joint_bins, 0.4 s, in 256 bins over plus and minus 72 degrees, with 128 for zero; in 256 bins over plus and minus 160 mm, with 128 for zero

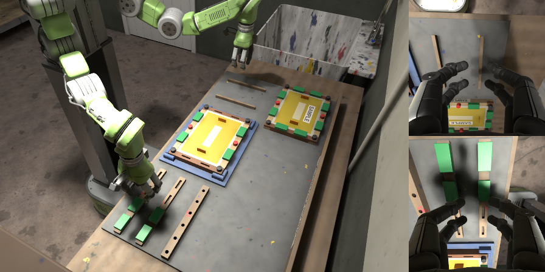R joints 27 -15 55 72 122 145 -85, 427 -376 84, 1 0 -100, -100 0 -1, 37, tips 18 -27 146, 18 27 147, -18 27 146, -18 -27 146. L joints 17 -16 65 67 112 157 5, 459 313 130, 0 0 -100, 0 100 0, 30, tips 18 23 146, 18 -23 146, -18 -23 147, -18 23 147. Torso joints 737. Base. Camera 800 -720 813, -31 62 -72, 89 45 0

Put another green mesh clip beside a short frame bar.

134 130 119 130 136 117 130 76 128 128 128 128 128 128 128 128 128 128 128 128 128 128 128 128 128 128 128 61 128 128 128 128 128 128 128 128 128 128 128 128 128 128 128 128
